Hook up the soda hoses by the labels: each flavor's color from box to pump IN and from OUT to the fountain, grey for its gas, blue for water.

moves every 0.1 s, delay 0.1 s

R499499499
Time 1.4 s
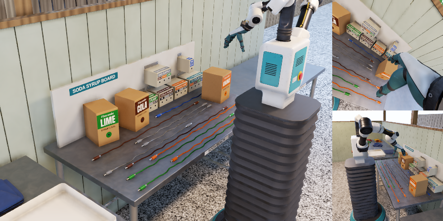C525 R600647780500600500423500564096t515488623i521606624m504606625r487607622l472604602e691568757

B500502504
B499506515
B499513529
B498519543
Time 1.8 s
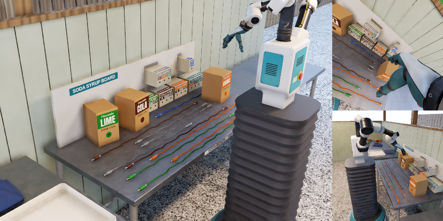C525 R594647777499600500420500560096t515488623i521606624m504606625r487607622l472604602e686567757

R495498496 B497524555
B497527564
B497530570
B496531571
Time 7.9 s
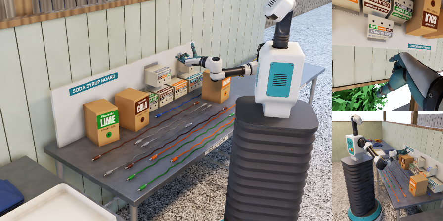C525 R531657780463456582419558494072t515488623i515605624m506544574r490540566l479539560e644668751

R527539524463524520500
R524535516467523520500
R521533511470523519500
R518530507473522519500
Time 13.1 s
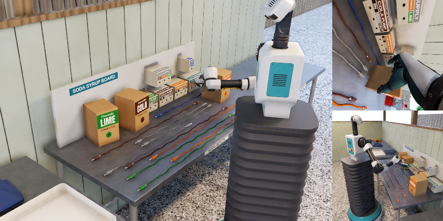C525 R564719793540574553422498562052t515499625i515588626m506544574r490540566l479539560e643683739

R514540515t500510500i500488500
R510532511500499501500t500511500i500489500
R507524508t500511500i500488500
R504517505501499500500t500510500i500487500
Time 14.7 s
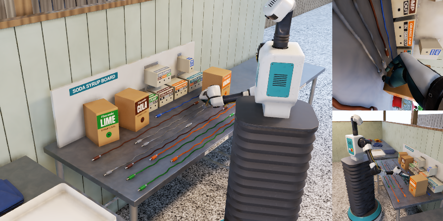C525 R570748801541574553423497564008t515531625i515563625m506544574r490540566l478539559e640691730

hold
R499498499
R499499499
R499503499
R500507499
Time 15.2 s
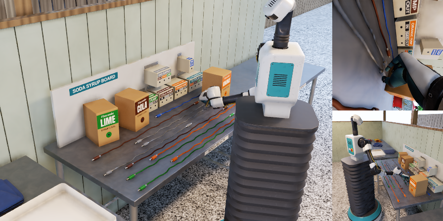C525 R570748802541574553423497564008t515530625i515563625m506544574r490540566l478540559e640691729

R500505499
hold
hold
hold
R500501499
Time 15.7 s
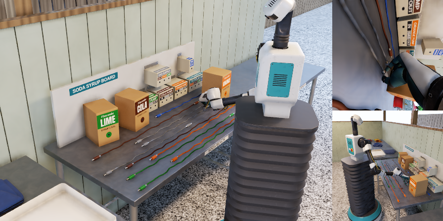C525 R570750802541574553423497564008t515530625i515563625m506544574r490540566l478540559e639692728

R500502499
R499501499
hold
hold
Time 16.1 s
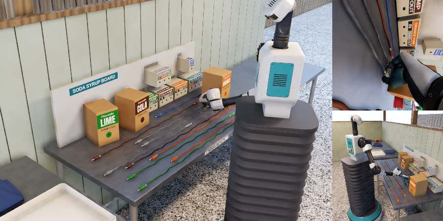C525 R570751801541574553423497564009t514530625i515563625m506544574r490540566l478540559e639692728

R500501500
R500503500
hold
Rt503501499
hold
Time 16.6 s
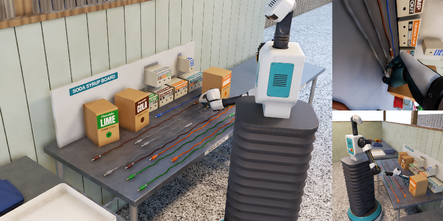C525 R570752801541574553423497564009t513530624i515563625m506544574r490540566l478540559e638692728

Rt504501500
Rt503505500i501495500
Rt502504500
Rt502505500i501495500
R501503499t501504500i501493499
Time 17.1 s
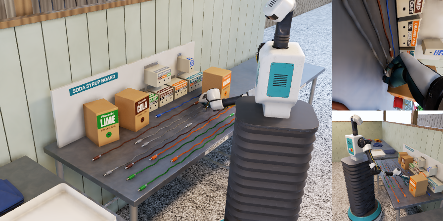C525 R570751802541574553423497564005t514532624i515562626m506544574r490540566l478540559e638692728

Rt502504499i501493498
Rt503515495i503482494m500500498r500500498l501500498
Rt504525490i505473488m500500497r500500497
Rt504527488i506470485m500500497l501500497
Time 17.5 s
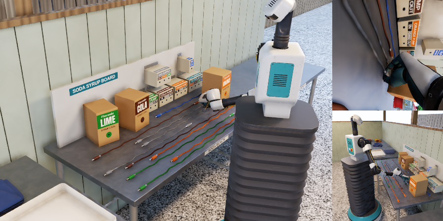C525 R570751802541574554423496564002t514535624i515560626m506544573r490540565l479540558e638692728

Ri506468485m500500497r500500497
Rt504526489i506469485m500500497r500500497l501500498
Rm500500497l500500498
Rm500500497r500500497l500500498
hold
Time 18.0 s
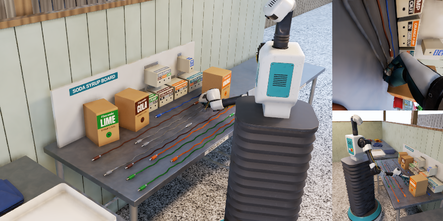C525 R570751802541574554423496564001t514536623i515560626m506544568r490540561l479540555e638692728

R501500498m500500497r500501497l500501498
R494486494
R485471489
R473467484m500500497r500501498l500501498
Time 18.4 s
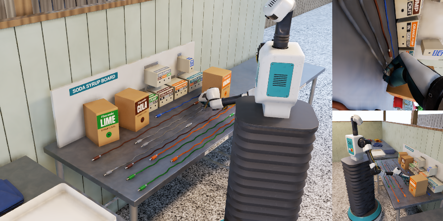C525 R567746800541574553423497564001t514535624i516559626m506544566r490541558l478541553e638692729

R465475478t503519493i504476490
R461482476t502511497i502484495l500501498
R461486476500497500500m500501499r499501499
R467489479500491500500
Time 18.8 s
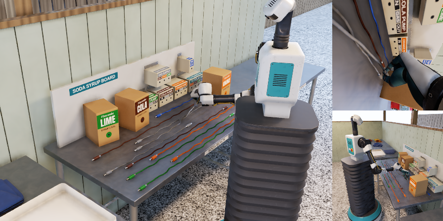C525 R552738790540574553422497563003t514533624i516559626m507544563r490542556l478542551e626697722

R473491481500485499500t502514496i502486495r499502499
R477492482500482500500t502516495i503485494
R477492481500481500500t502514496i502486495r500501500
R478494480500482500500t502516495i503485494
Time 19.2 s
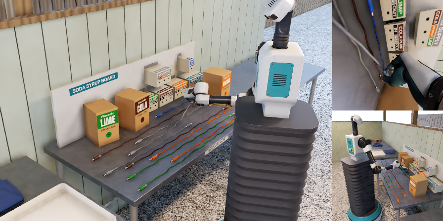C525 R541735784529574561411498545004t514533624i516558626m507545563r489543556l478542550e624699719

R478496479500482500500t502514495i502486495
R478497478500481500500
R479497478500481500500
R479498478500482500500
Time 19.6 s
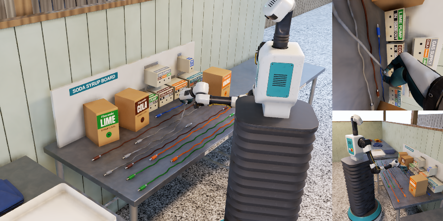C525 R530734774509574567401498516004t514533624i516558626m507545563r490543556l478542551e624701714

R480499478499482500500
R480498478499482500500
R479498477500481500500t503517495i503484494
R479498477500482500500t502515495i502486494
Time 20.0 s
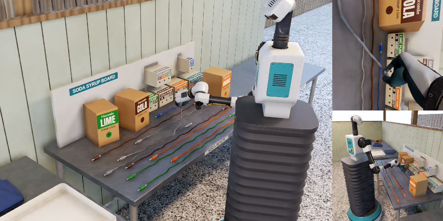C525 R520734765491574567401499489004t514533624i516558626m507545563r490543556l478542551e623702711

R479497478500482500500t502516495i502485494
R479497479500481500500t502519494i503482493
R479498480500481500500t502516495i503485495
R478498480499481500500t502519493i503482493
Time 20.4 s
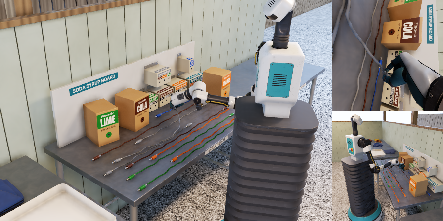C525 R510733756474574562407499462003t514534624i516559626m507545563r490543556l478542551e619702710

R478497481499482499500t503521492i504479491
R477497482500482499500t503524491i504476490
R476498485500482500500t504526490i505474488
R476501494500481500500t505528488i503471486
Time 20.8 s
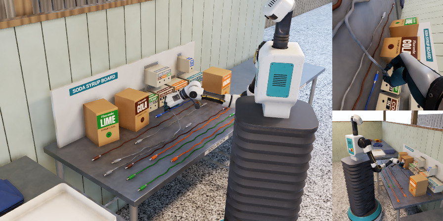C525 R500733748459574553421499439003t512534624i517558626m507545563r490543556l478542551e611701711

R477505505500482500500
R483509517500486500500t507529487
R489510525500491500500
R491508523
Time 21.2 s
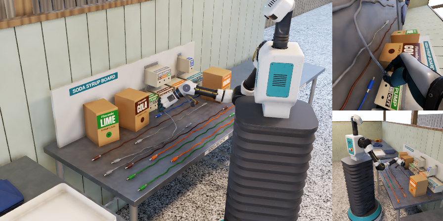C525 R492736753450574544434500425002t513534624i516558626m507545563r490543556l478542551e604697718

R491505518499498500500
R492503511
R493500507500500500500t504521492i504478490
R496499503t503512496i502486495r500500499
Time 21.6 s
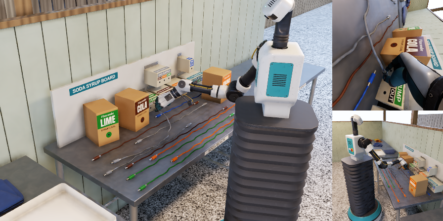C525 R488739761448575542436499423002t515535624i516559626m507545563r490543556l478542551e596691723

hold
hold
R501498499t501513496
hold
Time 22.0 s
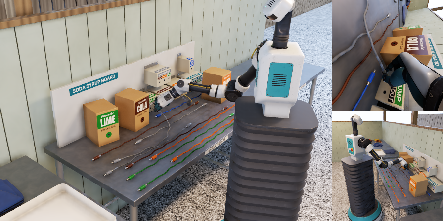C525 R487739761448574542436499423003t516533624i516559626m507545563r490543555l478542550e595691723

R500498499
R496498502500498499500
R493498505499496498500
R494497504
hold
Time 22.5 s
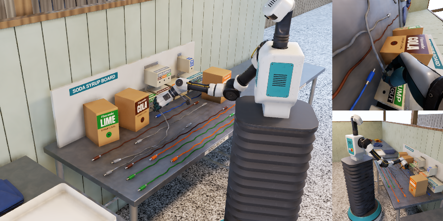C525 R485739763448576540438500421004t516533624i516559626m507545563r490543555l478542550e590688724

Rt500514496
hold
hold
hold
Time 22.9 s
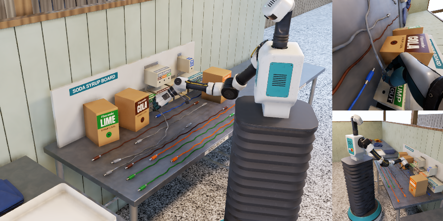C525 R485739763448576540439500421003t515534624i516559626m507545563r490543555l478542550e590688724

R501498499
R502497499
hold
hold
hold
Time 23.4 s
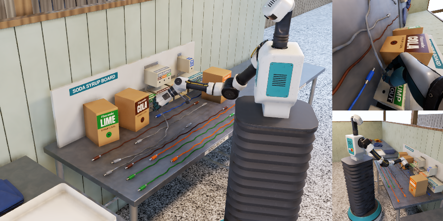C525 R485739763448576540439500421003t515534624i516559626m507545563r490543555l478542550e591688724

R501498499499499499500t499513496
R500498499
R499498500
R499499500
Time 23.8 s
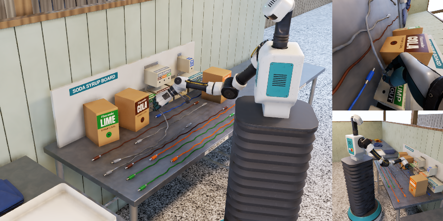C525 R485739763449577539439499421003t514534624i516559626m507545563r490543555l478542550e590687725

R499498500
R499497500
R498497501
R498498501500500500500t501517494i503483493
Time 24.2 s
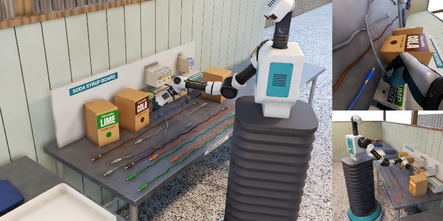C525 R485739763449577539439499421003t514534624i516559626m507545563r490543555l478542550e589686725

Rt501520493i504480492
R498497501500500500500t501522491i504478490
Rt502525490i504475489
Rt502527488i502473487
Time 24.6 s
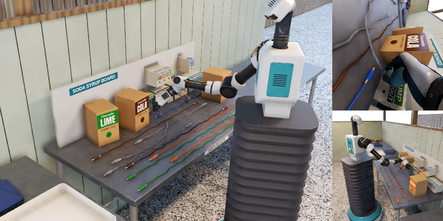C525 R484739764449577538439500421003t515534624i520558626m507545563r490543555l478542550e588686725

Rt502528488i502472486
hold
hold
hold
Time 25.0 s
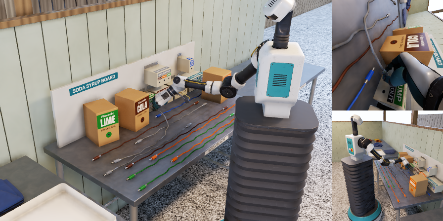C525 R484739763449577538439500420002t515534624i516558626m507545563r490543555l478542550e588686725

R501498498
R503497496
R503498497
R502498498t503521492i503478491
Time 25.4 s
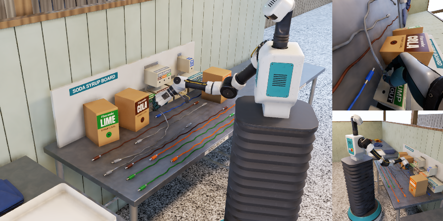C525 R485739763449577538439499421002t513534624i516558626m507545563r490543555l478542550e589687725

Rt503513496i502486495
hold
Rt507511497
hold
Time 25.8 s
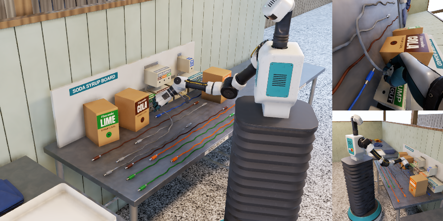C525 R485739763449577538439499421003t511534624i518559626m507545563r490543555l478542550e590687724

hold
Rt503514495i502487495
hold
hold
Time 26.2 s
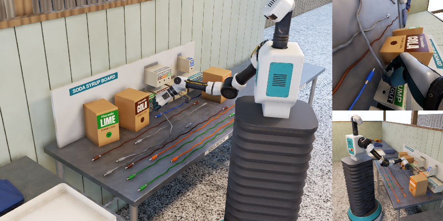C525 R485739763449577538439499421004t516533624i516559626m507545563r490543555l478542550e590687724

R501498500
hold
R500498501
R499497501
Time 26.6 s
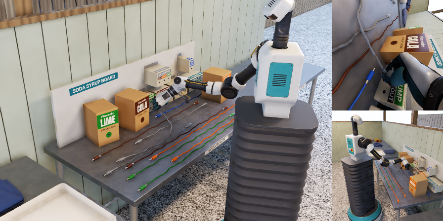C525 R485740763449577538439499421003t516533624i516559626m507545563r490543555l478542550e589687725

R498497501t501514496
R498498501
hold
hold
